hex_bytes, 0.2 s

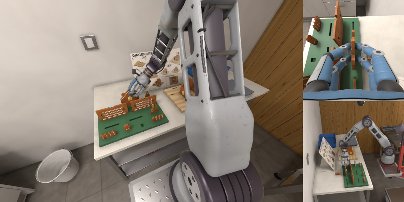R -125 409 502, -65 71 -27, -38 0 92, 3, tips 18 -10 147, 18 10 146, -18 9 147, -18 -10 146. Base. Camera 531, 0 69 72, 100 0 0

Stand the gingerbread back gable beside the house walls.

8B87F872E7F38087F1FFF800800800800800800800800800800800800800800800
